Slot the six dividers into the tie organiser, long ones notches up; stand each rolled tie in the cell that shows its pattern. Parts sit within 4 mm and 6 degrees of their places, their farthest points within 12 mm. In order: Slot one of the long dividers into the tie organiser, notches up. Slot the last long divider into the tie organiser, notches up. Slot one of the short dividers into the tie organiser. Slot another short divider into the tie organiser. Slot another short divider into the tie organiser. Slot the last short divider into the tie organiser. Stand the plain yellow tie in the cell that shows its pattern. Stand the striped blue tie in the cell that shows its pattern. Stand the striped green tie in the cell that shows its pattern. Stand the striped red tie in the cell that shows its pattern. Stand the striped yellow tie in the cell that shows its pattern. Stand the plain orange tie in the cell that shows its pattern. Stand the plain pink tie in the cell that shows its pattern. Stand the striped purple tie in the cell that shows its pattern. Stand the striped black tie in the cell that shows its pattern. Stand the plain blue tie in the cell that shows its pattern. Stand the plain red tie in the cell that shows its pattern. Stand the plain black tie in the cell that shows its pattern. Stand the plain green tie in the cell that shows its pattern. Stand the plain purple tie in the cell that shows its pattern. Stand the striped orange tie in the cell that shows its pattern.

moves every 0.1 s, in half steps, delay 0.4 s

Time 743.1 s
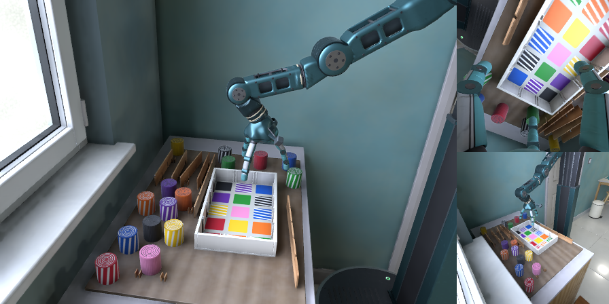C527 R528639502500600500400500505148t500416653i573542653m427542653e572556505

hold
R500500494500504500500t500506500i495497500m505497500
R500500485500508500500t500512500i490494500m510494500
R498498467500518500500t500511500i490494500m510494500
R497498451498528501500t500508500i491495500m509495500
R499498437498534501500t500506500i491495500m509495500
R501498432498538501500t500505500i491495500m509495500
R505498431499538503500t500506500i491495500m509495500
R510496434499540503500t500507500i491495500m509495500
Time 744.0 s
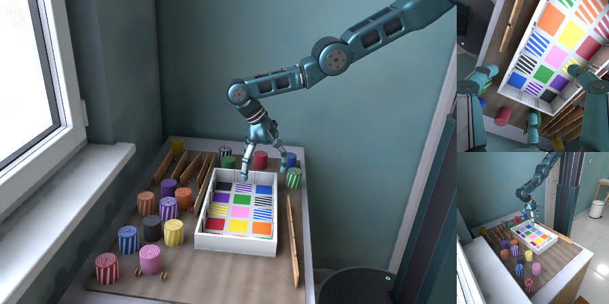C527 R528639498500600500401500515127t500428653i562536653m438536653e572556504

R517498436498540501500t500508500i490494500m510494500
R522498438498540501500t500508500i490494500m510494500
R529498440499540503500t500508500i490494500m510494500
R537498440499540503500t500508500i490494500m510494500
R545498444499538503500t500508500i489494500m511494500
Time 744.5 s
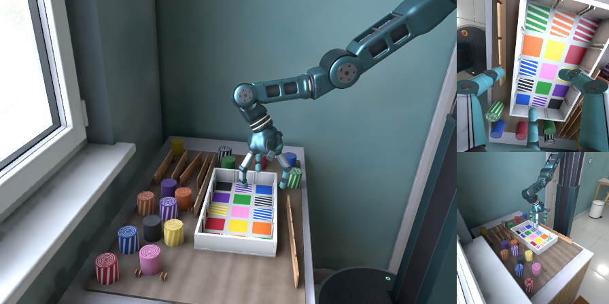C527 R529638480498600500412499548100t500438653i549528653m451528653e577563498

R549498444498538501500t500510500i489494500m511494500
R552496447498538501500t500512500i489493500m511493500
R554496451500538500500t500512500i490494500m510494500
R546498460500530500500t500513499i494497499m505497499
R533500472498520501500t500513499i496498499m504498499
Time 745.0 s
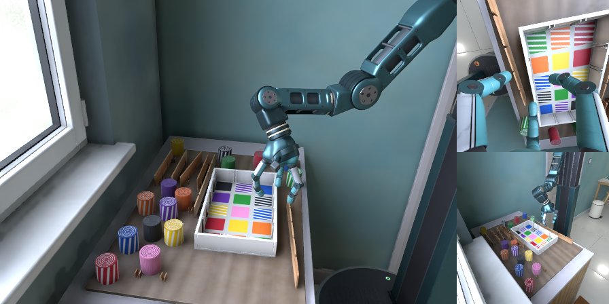C527 R539638464497600500434498575067t500451653i533519653m467519653e591576494

R517500486498512501500t500504499i494497498m506497498
R506500494t500511496i482490492m518490492
Rt500504500i500500501m500500501
Rt500502501
Rt500497503i509505504m491505504
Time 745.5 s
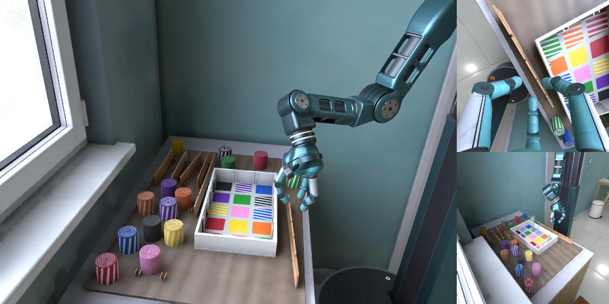C527 R550637454496600500456498590036t500471652i522513652m478513652e605584493

R499504503t500500501
R499518503e500518500
R500536500e500536500
R500548500e502546499
R500552500e502544499
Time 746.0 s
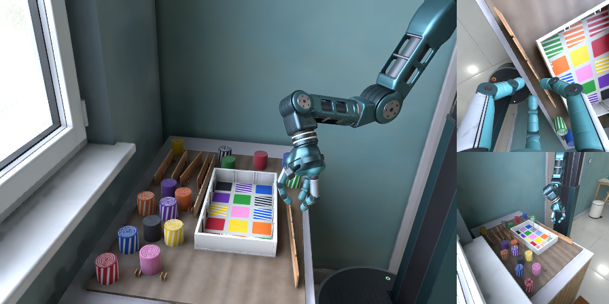C527 R550637453496600500457499590032t500474653i520512653m480512653e606585493

R500550500e502544499
R500540500e500544500
R500524500e500540500
hold
hold
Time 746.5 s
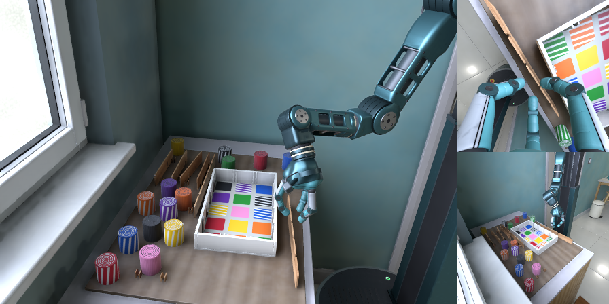C527 R550648454496600500457498590032t500475653i521512653m479512653e606593493

hold
hold
hold
R500518500t500505500i496497500m504497500
R500534500i495497500m505497500
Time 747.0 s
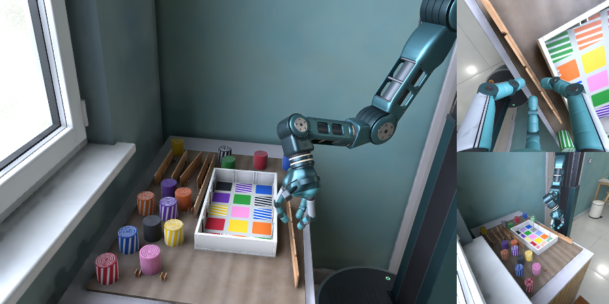C527 R550652454496600500457499590032t500475653i521512653m479512653e606600493

R500540500502500499500t500505500i495497500m505497500
R500538500t500505500i495497500m505497500
R500530500501500502500t500505500i495497500m505497500
R502520499t500505500i495497500m505497500
R500510500t500505500i495497500m505497500
Rt500505500i495497500m505497500
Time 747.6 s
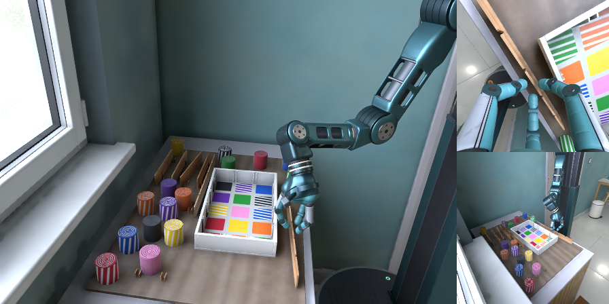C527 R550658454496600500457498590022t500480653i517510653m483510653e606600493

Rt500505500i498499499m506497499
Rt500500499m506496499
Rt500506496i489494494m509495494
Rt500517490i475486484m522487484
Rt500526483i465480470m532481470
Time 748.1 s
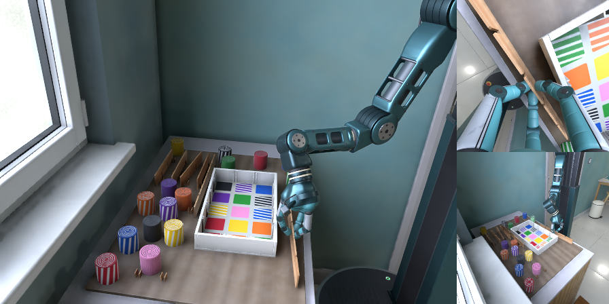C527 R550663454496600501457498590008t500488653i511506654m490506653e607600493

Rt500527481i463479466m534481467
Rm533481468
Rt500525482
R500498500
R500488500
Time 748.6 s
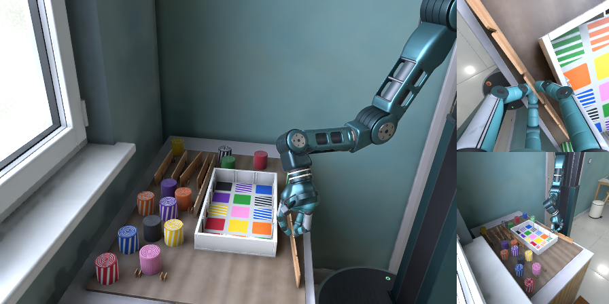C527 R550663454496600501457498590000t500493651i509505653m494504652e607600493

R500474500
R500452500
R500432500
R494412506
R485406518
R464430543502502499500
